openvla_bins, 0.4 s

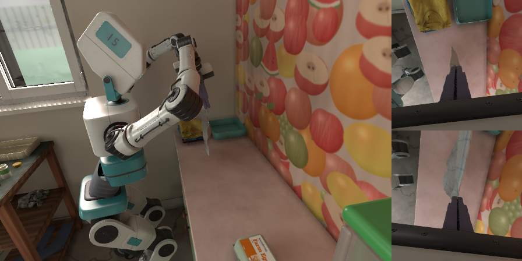R 46 -108 973, 31 79 53, 93 -38 1, 2. L 1 -216 1208, 34 87 35, 93 -37 1, 2. Base. Camera 701, -8 -90 -43

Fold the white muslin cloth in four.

128 128 128 128 128 128 0 128 128 128 128 128 127 11 128 128 128
